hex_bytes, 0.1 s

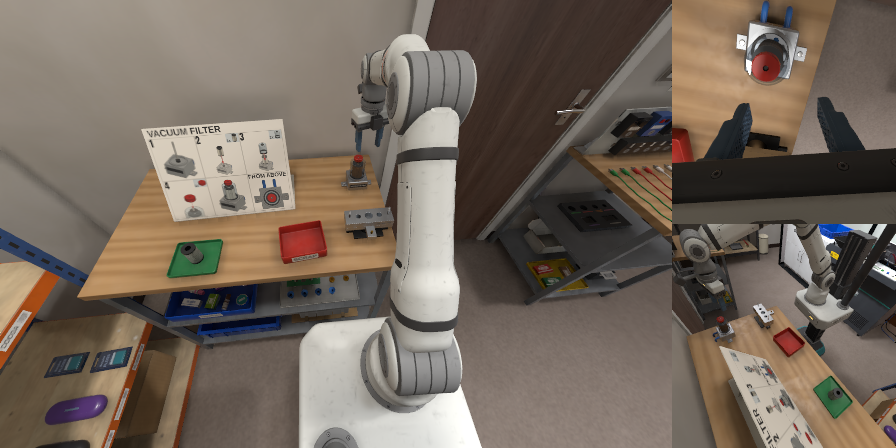R 107 467 694, 1 100 -1, 93 -1 38, 60. Camera 657, 0 79 61, 100 0 0

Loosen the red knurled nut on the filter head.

8587C080D7FA80782173E
